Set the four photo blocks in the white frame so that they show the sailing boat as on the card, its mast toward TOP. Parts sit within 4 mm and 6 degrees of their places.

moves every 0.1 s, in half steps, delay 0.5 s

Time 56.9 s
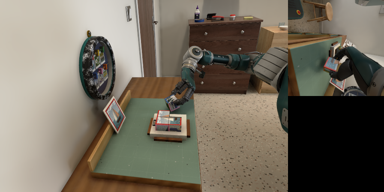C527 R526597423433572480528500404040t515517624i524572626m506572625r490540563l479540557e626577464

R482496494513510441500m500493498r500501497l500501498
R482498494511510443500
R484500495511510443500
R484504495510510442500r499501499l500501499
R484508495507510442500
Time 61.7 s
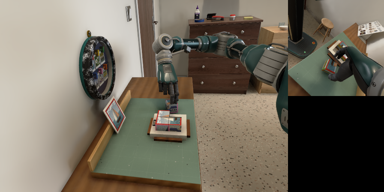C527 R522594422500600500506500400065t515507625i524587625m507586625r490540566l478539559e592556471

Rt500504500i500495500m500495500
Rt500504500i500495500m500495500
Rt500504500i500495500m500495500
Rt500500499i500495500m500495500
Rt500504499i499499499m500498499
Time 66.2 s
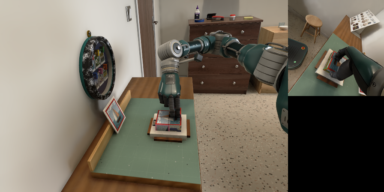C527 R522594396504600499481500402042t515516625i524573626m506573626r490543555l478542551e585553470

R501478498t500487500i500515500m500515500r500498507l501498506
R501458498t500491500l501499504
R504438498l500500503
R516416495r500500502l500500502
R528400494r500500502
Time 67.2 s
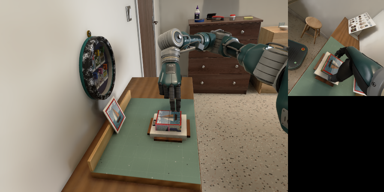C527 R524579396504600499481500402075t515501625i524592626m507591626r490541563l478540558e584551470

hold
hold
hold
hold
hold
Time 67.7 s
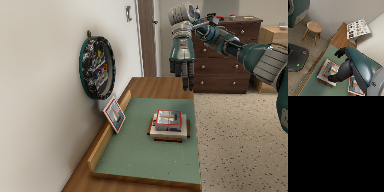C527 R533563394504600499481500402075t515501625i524592626m507591626r490540566l479540559e584550470

hold
hold
hold
hold
hold
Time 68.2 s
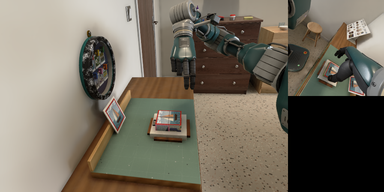C527 R533563394505600499481500402075t515501625i524592626m507591626r490540566l478539560e584550470

hold
hold
hold
hold
hold
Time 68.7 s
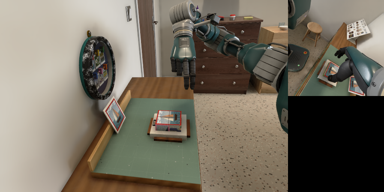C527 R533563394505600499482500402075t515501625i524592626m507591626r490540566l478539560e584550470

done
